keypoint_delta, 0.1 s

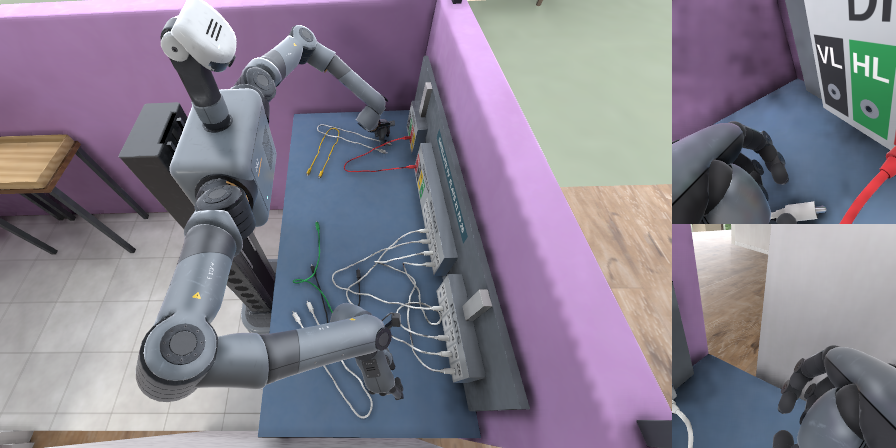R 110 843 87, 40 91 11, 10 7 -99, 6, tips 18 30 107, 25 62 109, 6 44 75, -13 40 67. L 183 964 1044, 30 95 -10, -19 -4 -98, 14, tips 17 -25 108, 26 -68 109, 6 -44 75, -13 -41 67. Base. Camera 984, -3 85 53, 100 4 0

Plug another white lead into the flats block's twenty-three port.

R500499500499500505500501496t500500500i500500500m500499499r500500499 L507518495500501500500501500t500500500i499500500m500500500r500500499 B500500500
